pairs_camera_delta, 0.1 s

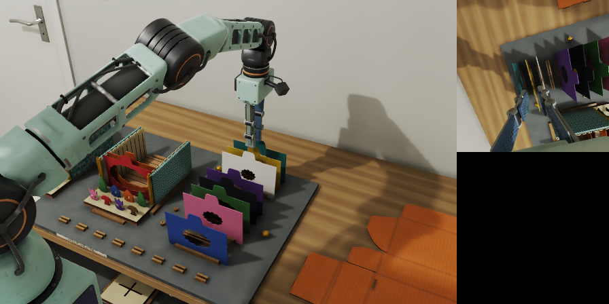R 67 -41 1212, 0 83 56, -47 50 -73, 26. Base. Camera 1620, 0 -83 -56

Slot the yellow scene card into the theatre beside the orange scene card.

position x=+1 y=+6 z=+4 rotation rx=+0.1 ry=+0.0 rz=+0.0
